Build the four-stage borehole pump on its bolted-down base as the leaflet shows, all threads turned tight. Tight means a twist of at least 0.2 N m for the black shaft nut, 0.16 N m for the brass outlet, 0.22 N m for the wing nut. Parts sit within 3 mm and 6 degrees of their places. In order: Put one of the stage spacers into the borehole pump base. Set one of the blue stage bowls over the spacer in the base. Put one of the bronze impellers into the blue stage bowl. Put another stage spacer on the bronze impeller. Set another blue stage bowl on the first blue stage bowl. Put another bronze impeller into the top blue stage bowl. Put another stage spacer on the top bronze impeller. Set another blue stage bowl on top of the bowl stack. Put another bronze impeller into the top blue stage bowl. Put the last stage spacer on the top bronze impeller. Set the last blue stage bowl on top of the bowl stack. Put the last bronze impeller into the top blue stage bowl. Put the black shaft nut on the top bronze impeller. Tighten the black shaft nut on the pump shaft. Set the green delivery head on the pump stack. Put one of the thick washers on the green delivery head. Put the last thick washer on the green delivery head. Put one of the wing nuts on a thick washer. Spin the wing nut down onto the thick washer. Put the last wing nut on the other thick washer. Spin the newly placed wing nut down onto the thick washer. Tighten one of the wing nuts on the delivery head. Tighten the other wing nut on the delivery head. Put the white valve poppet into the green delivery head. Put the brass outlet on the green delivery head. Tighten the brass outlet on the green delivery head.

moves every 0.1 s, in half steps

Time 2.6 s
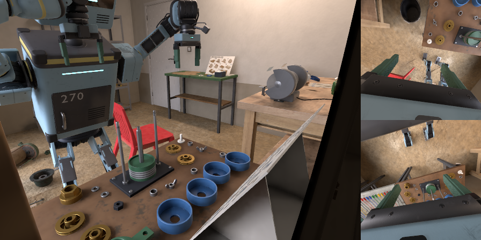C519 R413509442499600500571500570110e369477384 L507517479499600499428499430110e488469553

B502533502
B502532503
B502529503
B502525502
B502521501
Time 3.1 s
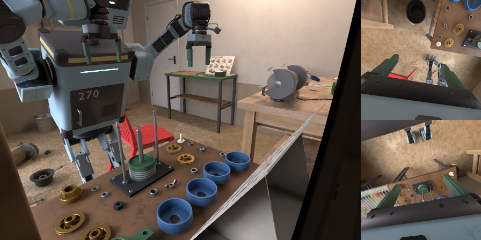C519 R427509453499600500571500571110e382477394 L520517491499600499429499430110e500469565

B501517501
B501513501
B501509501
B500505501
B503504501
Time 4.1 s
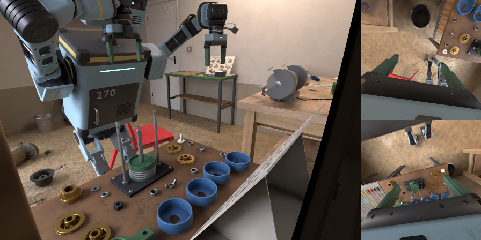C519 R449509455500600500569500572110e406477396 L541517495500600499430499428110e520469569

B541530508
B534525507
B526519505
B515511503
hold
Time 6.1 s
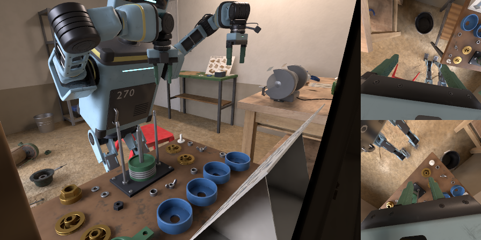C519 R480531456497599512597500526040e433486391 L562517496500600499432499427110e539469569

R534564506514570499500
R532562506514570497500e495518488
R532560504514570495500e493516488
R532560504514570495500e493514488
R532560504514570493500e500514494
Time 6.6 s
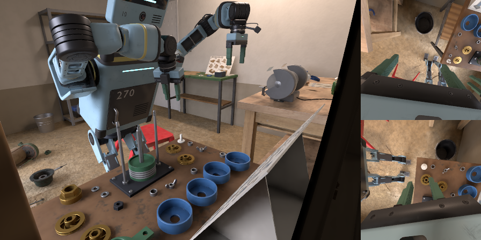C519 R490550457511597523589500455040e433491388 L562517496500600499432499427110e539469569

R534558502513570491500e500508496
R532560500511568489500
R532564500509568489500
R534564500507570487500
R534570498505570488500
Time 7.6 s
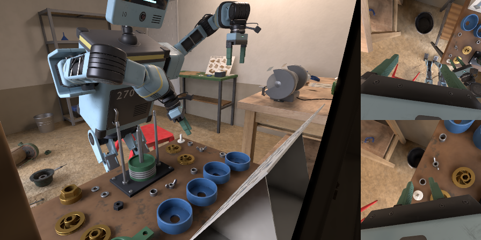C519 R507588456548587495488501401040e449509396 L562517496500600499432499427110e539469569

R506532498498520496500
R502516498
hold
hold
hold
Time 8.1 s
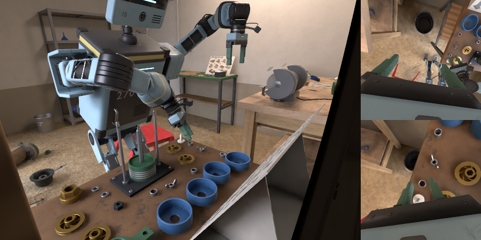C519 R508592456549587490479500402040e452513398 L562517496500600499432499427110e539469569

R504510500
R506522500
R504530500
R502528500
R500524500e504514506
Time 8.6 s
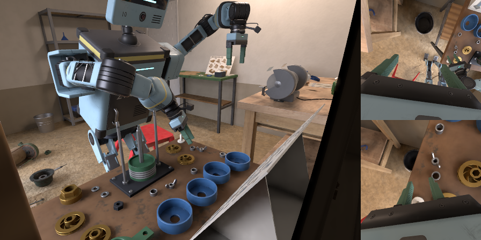C519 R509597456549587490480500402040e453517399 L562517496500600499432499427110e539469569

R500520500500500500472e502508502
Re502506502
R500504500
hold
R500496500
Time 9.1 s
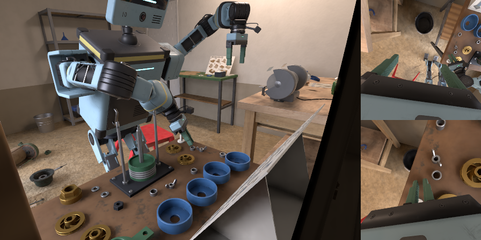C519 R509600456549587490479500402012e453519399 L562517496500600499432499427110e539469569

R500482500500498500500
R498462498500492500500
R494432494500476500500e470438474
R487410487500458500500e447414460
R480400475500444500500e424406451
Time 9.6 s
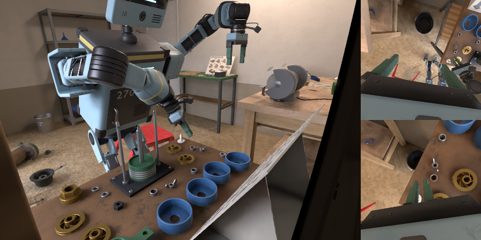C519 R508586455550586498497500400012e447507394 L562517496500600499432499427110e539469569

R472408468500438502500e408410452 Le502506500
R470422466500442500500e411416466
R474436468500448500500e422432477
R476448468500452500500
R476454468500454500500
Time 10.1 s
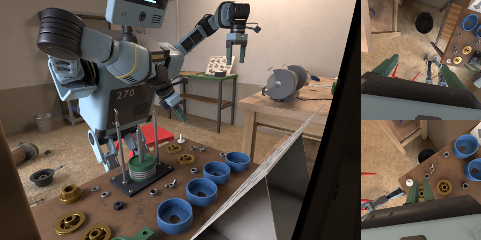C519 R500567446544587523546499411012e425488385 L562517496500600499432499427110e539469569

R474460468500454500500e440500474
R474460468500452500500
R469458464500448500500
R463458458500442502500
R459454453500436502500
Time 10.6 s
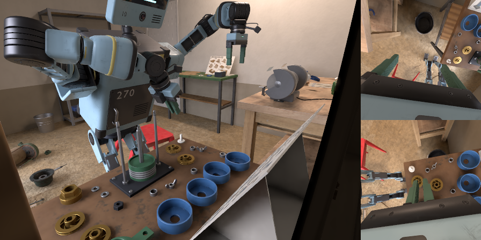C519 R492555437529587541581500442012e410494377 L562517496500600499432499427110e539470569

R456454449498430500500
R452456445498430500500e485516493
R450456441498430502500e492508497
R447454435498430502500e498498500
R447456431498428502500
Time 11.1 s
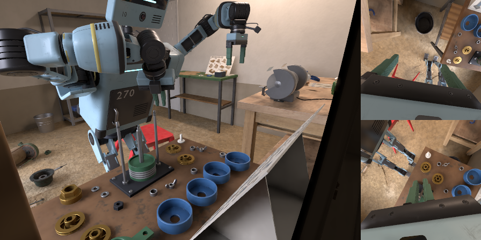C519 R479543422499586550600500502012e405498375 L562517496500600499432499427110e539470569

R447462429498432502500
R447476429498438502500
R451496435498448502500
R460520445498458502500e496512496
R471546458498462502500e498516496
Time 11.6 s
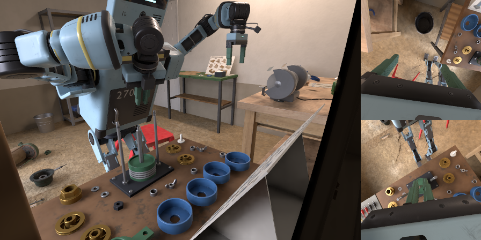C519 R465538404474586544585499552012e404500374 L562517496500600499432499427110e539469569

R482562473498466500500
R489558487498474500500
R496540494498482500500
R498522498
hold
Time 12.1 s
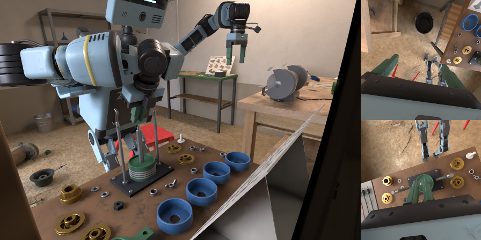C519 R463550401466587537573499568012e405505373 L562517496500600499432499427110e539470569

hold
R502484502500506500528
R507468508500514500500
R517458519500526500500
R530458534500536500500
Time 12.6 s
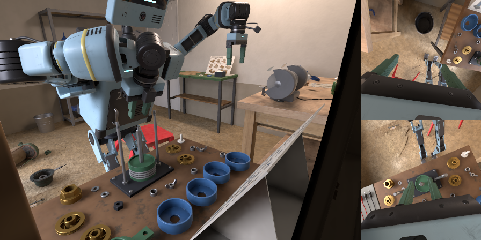C519 R464545402470587540580500561041e405503374 L562517496500600499432499427110e539470569

R548472553500550500500e509478507
R559490566500558500500e513480507
R563506570502566500500e506490504
R561516564502570498500e502494502
R558522560502570498500e500492502
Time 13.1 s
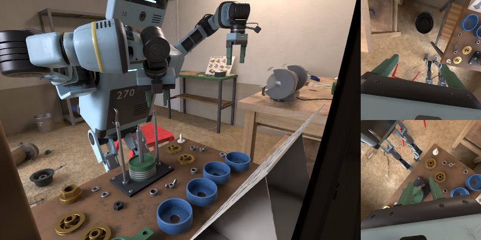C519 R479543419495587549599500510040e407499375 L562517496500600499432499427110e539469569

R554526556502568498500
R554528552500570498500
R551528549500570498500
R549530547502570498500e517472513
R547532545502570498500e530460522
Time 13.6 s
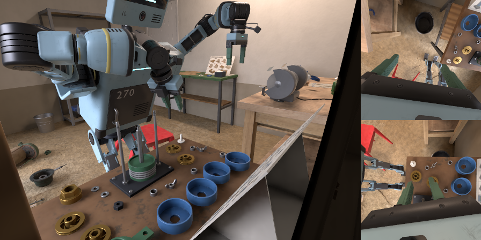C519 R493550432525587543586500448040e410495377 L562517496500600499432499427110e539469569

R543530541502566498500e536440534
R539528535500560498500e543428545
R532532530500554500500e552434553
R528536524500550500500e554444554
R523538520500546500500e554460550
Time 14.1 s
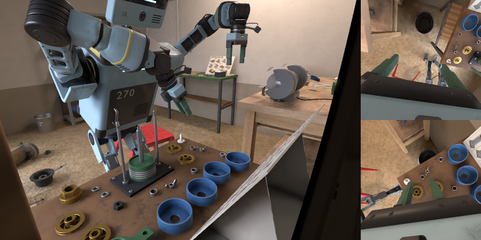C519 R504559442544587523546500411040e423478389 L562517496500600499432499427110e539469569

R519546517500548500500e556496534
R517552515500550500500e557536512
R517556515502552500500e560566502
R517568511502558498500e567572509
R515582507500564498500e576574525
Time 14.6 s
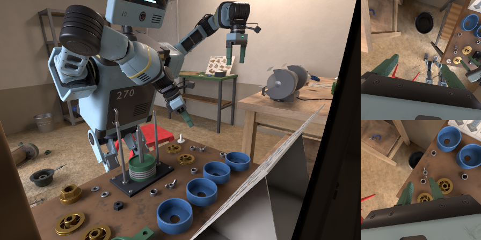C519 R509574445550587500500500400040e439488394 L562517496500600499432499427110e539469569

R510584503500558498500e568568529
R504576502500546500500
R500556498500530500500
R500536498500518500500
R500518500
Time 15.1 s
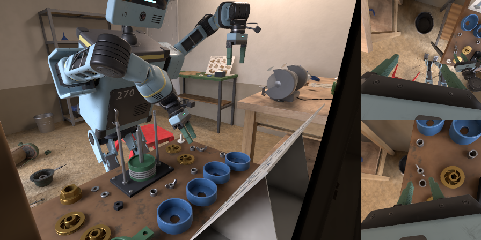C519 R510591446547587482464500407040e451503399 L562517496500600499432499427110e539470569

R500506500
hold
hold
R502512498
R506522496
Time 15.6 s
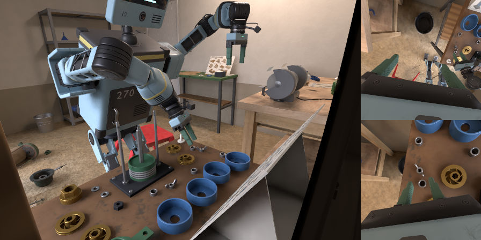C519 R510594445546587482463500407040e452504400 L562517496500600499432499427110e539469569

R506530496500502500500e508518505
R502530498
R500524500
R498520500500500500472
R500510500
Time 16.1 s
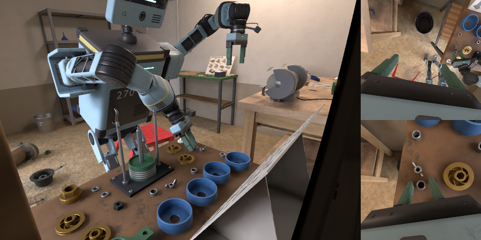C519 R511600445546587481462500407032e453509400 L562517496500600499432499427110e539469569

hold
hold
R500498500500498500500
R500482500500496500500
R500460500500490500500
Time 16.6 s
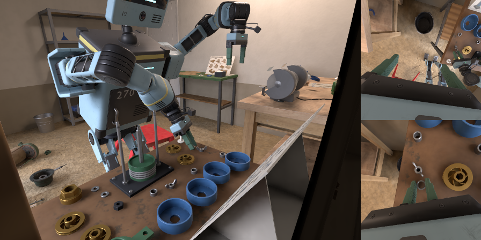C519 R511598445547587482464500407022e453508400 L562517496500600499432499427110e539469569

R498430500500474500500e471438484
R496406498500454500500e448412476 Le502506500
R490396495500440502500e428402469
R485402489500434502500e420408473
R483420487500440500500e427420485
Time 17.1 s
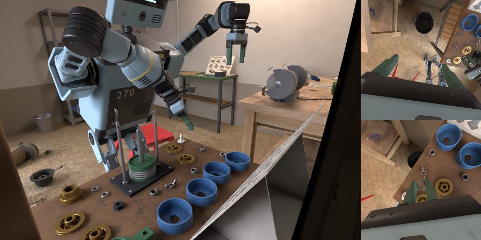C519 R508573443549587505511499401022e438487394 L562517496500600499432499427110e540470569

R483438487500450500500e437440490
R483446487500454500500e443460488
R483452483500454500500e444480480
R481456481500454500500e446504468
R479460481500456500500
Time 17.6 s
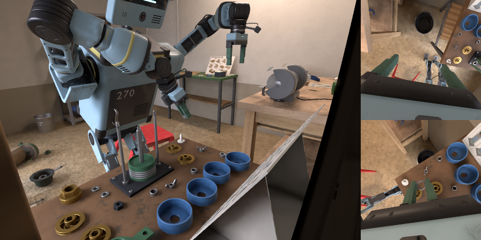C519 R503560440543587525551500414022e423479389 L562517496500600499432499427110e540470569

R474460478500452500500
R468458474500444500500
R462456469500438500500
R457458463498434500500
R453460457498430502500e475530482
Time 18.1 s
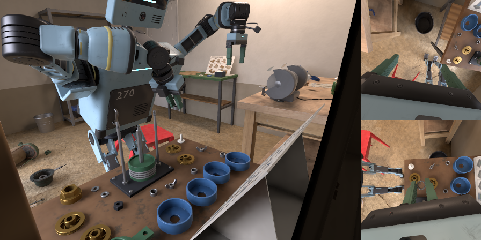C519 R493548431524587544589499454022e410492378 L562517496500600499432499427110e540470569

R449462451498428502500e485522489
R444466448500428502500e489516493
R440470444498428502500
R440472438498428502500
R435480432498428502500
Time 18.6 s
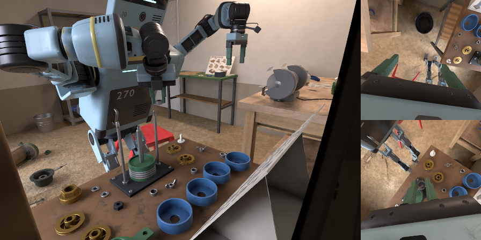C519 R477539416491586550598499518022e407496376 L562517496500600499432499427110e540470569

R433490430498432502500
R439508434498440502500e492506497
R450526443496448502500
R463546458496456500500
R476556472498466500500
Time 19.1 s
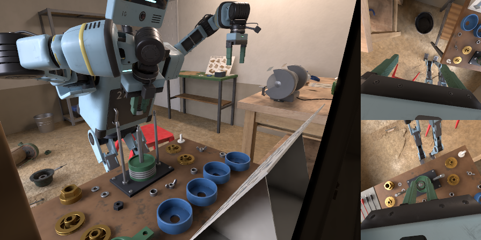C519 R464543402471587541580499560022e404500374 L562517496500600499432499427110e540470569

R489546485498478502500
R496530494498488500500
R500514500498494500500
hold
hold
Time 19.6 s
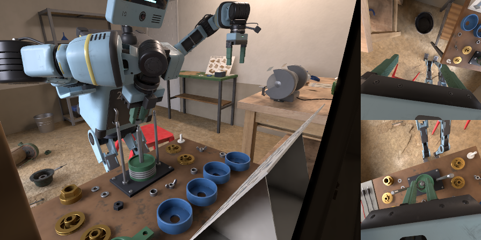C519 R463551401466587536573500569022e405504374 L562517496500600499432499427110e540470569

hold
R500510502
R498520504
R498524504
R500522500
R500524500
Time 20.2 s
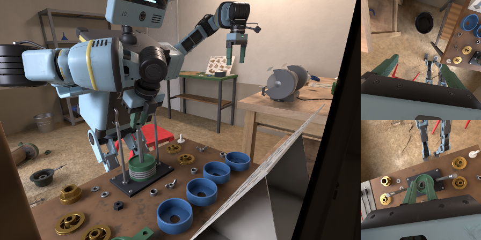C519 R463555401466587536573500569022e405506373 L562517496500600499432499427110e540470569

R500526500
R500540500e500514498
R500556498e502518498
R500568500e504526498
R500572500e504532498
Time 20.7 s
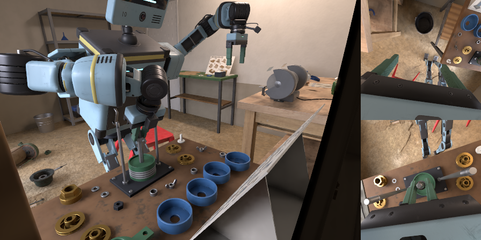C519 R463567401465587536573500568022e406511373 L562517496500600499432499427110e540470569

R500574500e508530499
R500570498
R500556500
R500540500
R500526500
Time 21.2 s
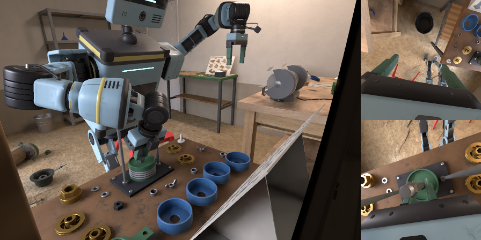C519 R462584401465587536573500568022e407518373 L562517496500600499432499427110e540470569

R500516500
R500508500
hold
hold
R500500500500500500511
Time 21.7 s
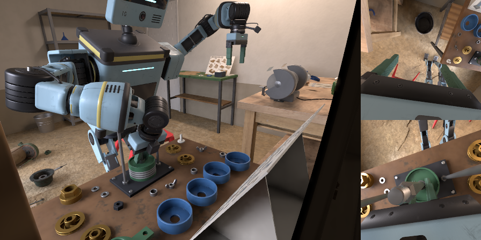C519 R462586401466587536573500568022e408519373 L562517496500600499432499427110e540470569

hold
hold
hold
R500492500
R500476500
R500448500
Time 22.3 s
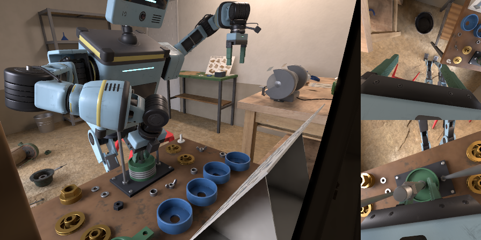C519 R463584401466587536573500568033e407518373 L562517496500600499432499427110e540470569

R500418500
R500398500e490454501
R500390502e496444504
R506402502502504502500
R518424501502510502500
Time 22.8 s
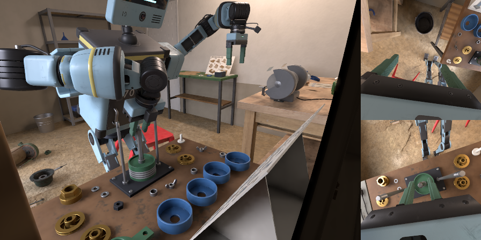C519 R463558401466587537574500568033e405507373 L562517496500600499432499427110e540470569

R534454500500516500500
R556476498500520500500
R580500498500528500500
R604524499500538500500e567510519
R616542498500550498540e576516523
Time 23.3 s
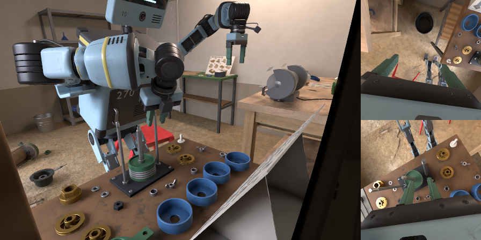C519 R480554401475586544587500549033e417505377 L562517496500600499432499427110e540470569

R620554496500556498540
R620560496500558498540
R618572496500560498540
R614572494498558498536
R604576493498552498500
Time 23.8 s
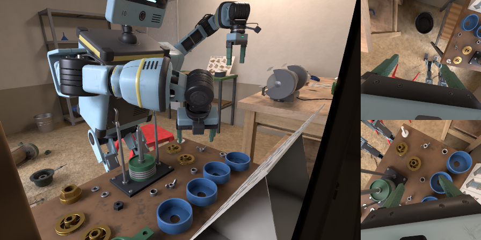C519 R512570400500586551600501498096e436515385 L562517496500600499432499427110e540469569

R588578494498542498500
R566576495498532498500
R542564497498524498500
R520546497498514498500
R508526497500506498500
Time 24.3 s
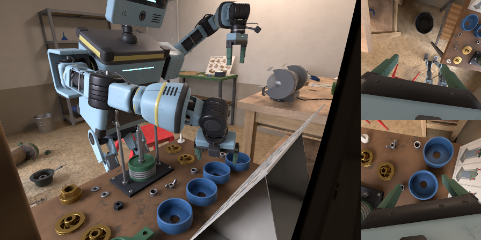C519 R527587399514587548596501472103e447526393 L562517496500600499432499427110e540469569

R502512500500502498500
hold
hold
hold
R500512498
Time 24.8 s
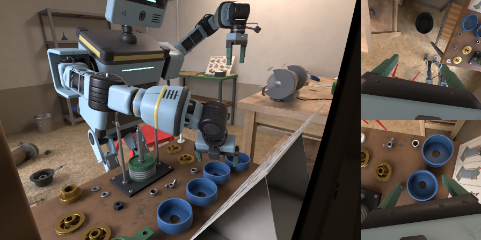C519 R527589399515587548596500471103e446526393 L562517496500600499432499427110e540469569

R500524498
R500530500
R500530498
R500526500
R500520500500500500475
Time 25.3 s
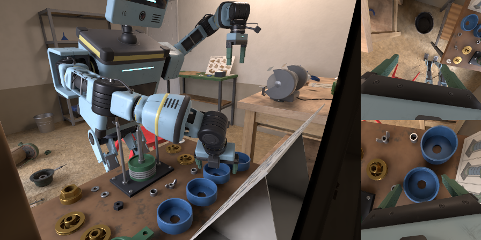C519 R527596399515587548596500471103e448531395 L562517496500600499432499427110e540469569

R500512502
R500504500
hold
R500498500
R500482500
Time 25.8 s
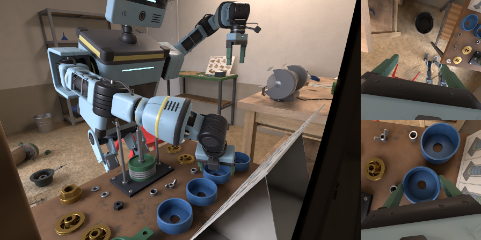C519 R527597399515587548596500471088e448531395 L562517496500600499432499427110e540469569

R498460500500496500500
R490426501500486500500e495452486
R480400501500476500500
R464386502500468502500
R448382506500460502500
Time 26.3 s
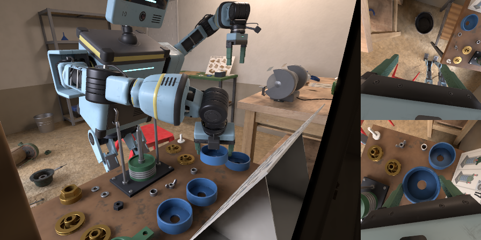C519 R523577399507587549599500486088e445519392 L562517496500600499432499427110e540470569

R430390505500454502500
R418398504500452502500
R406406504502450502500
R396414505502448502500e440450470
R388424504500448502500e434452472 Le496496498
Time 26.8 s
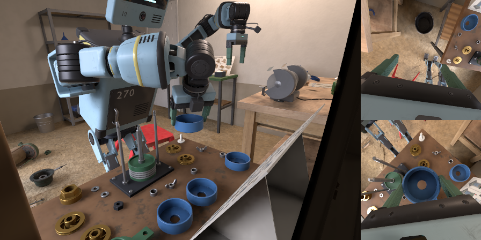C519 R503552400488587548597500526088e432504384 L562517496500600499432499427110e540470569

R386432504500448502500
R386442504502454502500
R388458502500458502500e426470479
R404480501500466502500e429472485
R422504501500476502500e445486488
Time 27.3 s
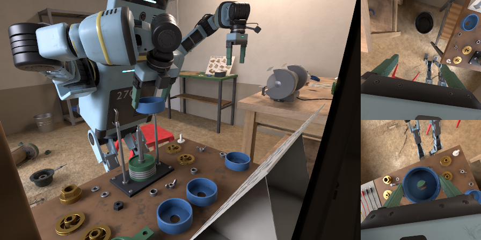C519 R471537401468587537576500565088e413495378 L562517496499600499432499427110e539469569

R444532502502482504500e459510487
R464548500502484502500e473522488
R480548499500488500500e489518493
R492534499500492500500e500514496
R498514500
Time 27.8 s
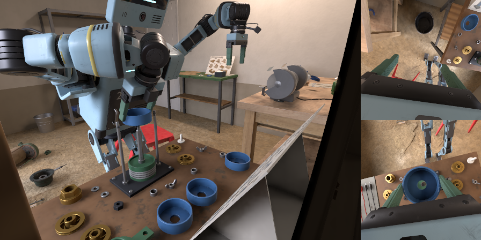C519 R462547401463587533567500575088e407499375 L562517496499600499432499427110e539469569

hold
hold
hold
R502510500
R502524500
